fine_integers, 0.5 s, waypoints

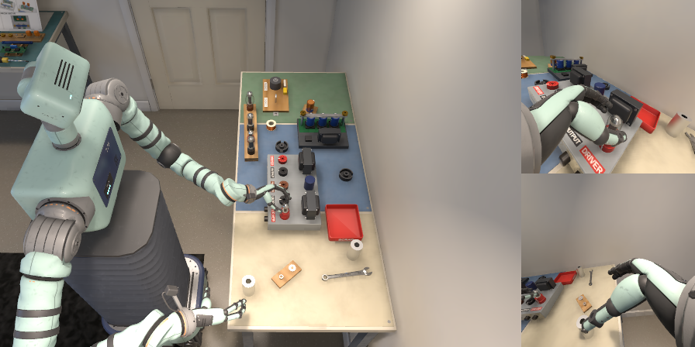R 410 -309 268, 28 77 -57, 94 -34 0, 81, tips 13 -10 103, 18 89 104, 3 90 105. L 580 66 125, 74 -41 -52, -49 -87 0, 47, tips 13 -10 104, 18 -69 106, 3 -69 105. Base. Camera 498 -658 1262, 0 60 -80, 100 0 0
40955,-30924,26794,-19605,-13730,-10192,8060,1270,-1038,10329,1783,8901,10427,338,8965,10527,57953,6605,12498,24650,-6438,13796,4691,1270,-955,10444,1778,-6882,10575,313,-6930,10529,0,0,0

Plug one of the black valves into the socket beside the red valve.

40960,-30945,26781,-19615,-13745,-10193,8060,1259,-1032,10331,1784,8896,10429,338,8961,10529,54870,13517,15065,25289,-5314,14083,4708,1287,-977,10447,1774,-6904,10576,298,-6976,10523,-5,4,0
